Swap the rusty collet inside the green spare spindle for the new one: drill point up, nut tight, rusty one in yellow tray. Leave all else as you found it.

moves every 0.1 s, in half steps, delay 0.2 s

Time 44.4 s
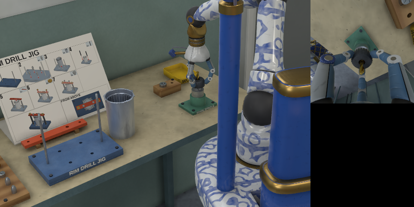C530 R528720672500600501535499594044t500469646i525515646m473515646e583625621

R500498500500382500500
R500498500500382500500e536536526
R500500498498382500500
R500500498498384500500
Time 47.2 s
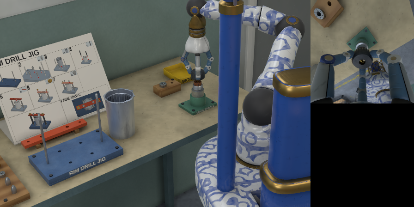C530 R528707672500600500584500445044t500470646i526515646m474516647e602658641

R472486473527560523500e532470467
R461512467526558527500
R448538459516560527500
R439558451504564523500
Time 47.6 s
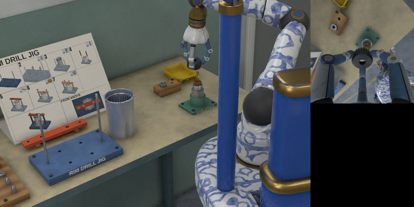C530 R523699668490598518557520421044t500470646i526515646m474516647e606651634

R435572453493562517500e452488518
R438578457484558512500i478489490m522487489e436500530
R445580464473556502500e423510538
R452578470466556494500e416522543
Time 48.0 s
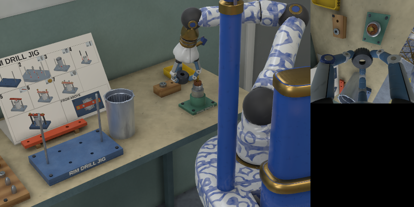C530 R510713658486596524513526404044t500470646i526515646m474516647e597648637

R463582478467560490500e422532542
R474584484471558489500
R487570492483538493500
R496552497494514499500
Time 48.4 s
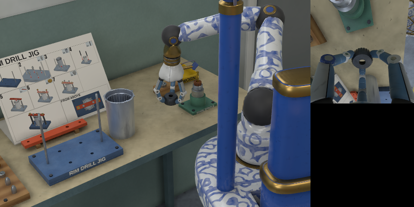C530 R501731652498600505471504404044t500470646i526515646m474516647e580654646

R500534498
R500522500
hold
R502502500
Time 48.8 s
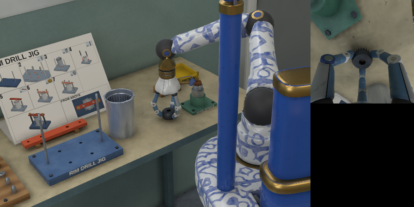C530 R500742651500600500460500408044t500470646i526515646m474516647e578657648

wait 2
R500502500t500508497i489494496m512494496
Rt500500499i499500500m501500500
Rt500499500i501500500m499500500
R500498500t500499500i501501500m499501500
R500470500t500498500i501501500m499501500e505492495
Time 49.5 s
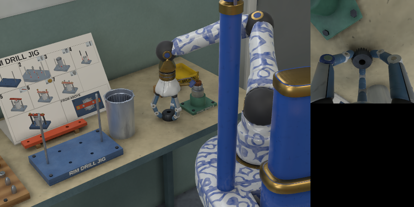C530 R500742651500600500460500408047t500468646i527516646m473516646e578657648

R502438500500502500500t500501500i497498499m503498499e510476488
R506410501504516503500t500508498i488493496m512492496e516454474
R508396503509530506500t500515496i480488492m520488492e525438462
R517392509518540513500t500499501i501501501m499500501e543430446
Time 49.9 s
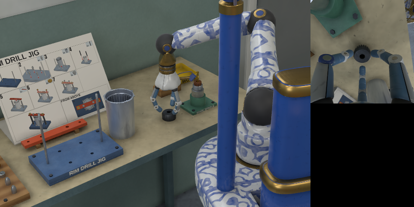C530 R500731651499600501456500410043t500469646i525514645m475515646e581652645

R530394517525548520500t500500502i502501503m498501503e562428433
R546408526524554524500t500502503i504502505m496502505e577440428
R559422538518560527500t500508501i499500502e579456426
R571446550504568523500t500504500i497498500m504498500e569476439
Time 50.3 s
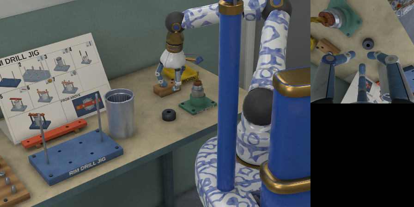C530 R506708656488597519427505431033t500474646i521512646m479512646e593637631

R580466558489574516500m502499499e549492460
R570488554475570504500t500507497i489494495m511494495e516500490
R554504543466562494500t500502500i498499500m501499500e481502515
R535518532464562488500t500504499i495497498m505497498e461502528
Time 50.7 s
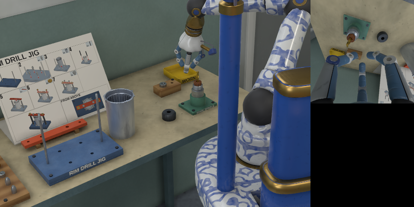C530 R522700667488597520403492477023t500479646i517510646m484509646e604635622

R527526523468562487500t500508497i491494495m510494495e454504531
R514542512482540489500t500500501i500500501m500500501e474510524
R506554503t500497502i505503503m495503503e491516519
R500548500
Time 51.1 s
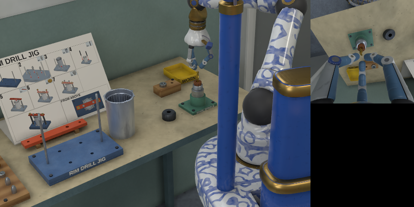C530 R528706672499600500402500518005t500487644i509505642m492505642e597636628

R498532500
R500516500
hold
hold
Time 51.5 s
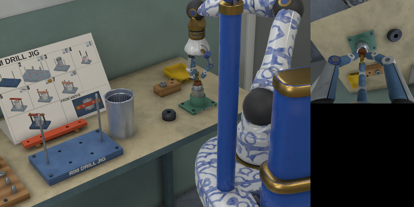C530 R528714672500600500402500518021t500481647i516509647m484509647e597638630

hold
hold
R500502498
R501504496t500503500i497499500m503499500
Rt500505500i495498500m504498500
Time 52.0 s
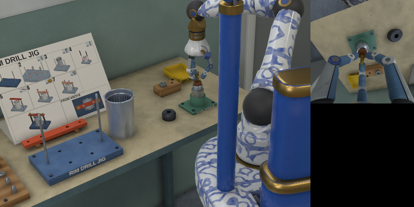C530 R528714672500600500402500518022t500481647i516509647m484509647e597638630

Rt500505500i495497500m505497500
Rt500505500i495497500m505497500
Rt500505500i495497500m505497500
Rt500505500i495497500m505497500
